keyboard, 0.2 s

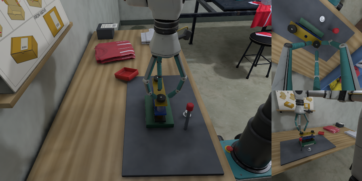R 68 379 441, 0 100 0, 8 0 -100, 40, tips 0 -27 199, 23 13 200, -23 13 200. Camera 542, -2 64 77, 100 4 0

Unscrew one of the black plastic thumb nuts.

> d1 f11 e8 x1
